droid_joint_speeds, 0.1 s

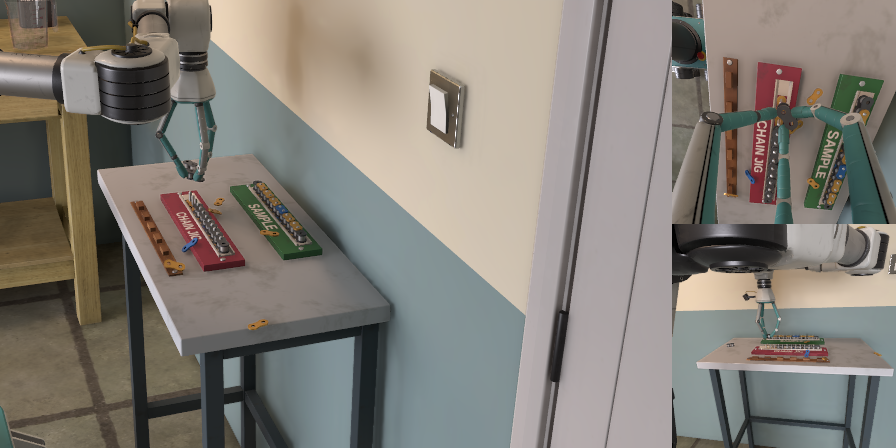R joints 93 43 -87 119 91 -92 101, 520 -122 76, 0 1 -100, 91 -42 -1, 20, tips 0 -17 199, 15 8 199, -13 7 199. Torso joints 342. Base. Camera 13 -1834 756, 39 83 -40, 91 -41 3

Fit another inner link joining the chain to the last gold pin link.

[0.02, 0.09, -0.08, 0.09, -0.02, 0.07, 0.71, 0.98, 0.000, 0.000, 0.000, 0.000, 0.000, 0.000, 0.000, 0.000, 0.000, 0.005, 0.000, 0.000, 0.00]
